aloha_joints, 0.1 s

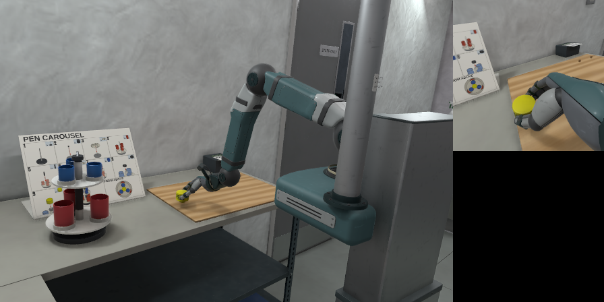R joints -12 64 104 -47 64, 670 164 58, 43 64 -64, 83 -56 0, 42, tips 15 18 124, 20 75 125, 3 75 125. Torso joints 772. Camera -502 788 564, 80 -55 -24, -55 -83 7
[-0.205, 1.116, 1.818, -0.822, 1.108, 0.44, 0.015, 0.018, 0.124, 0.020, 0.075, 0.125, 0.003, 0.075, 0.125, 0.772]

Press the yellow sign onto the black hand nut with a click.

[-0.231, 1.022, 1.867, -0.777, 1.108, 0.28, 0.019, 0.056, 0.111, 0.020, 0.049, 0.117, 0.004, 0.061, 0.121, 0.772]
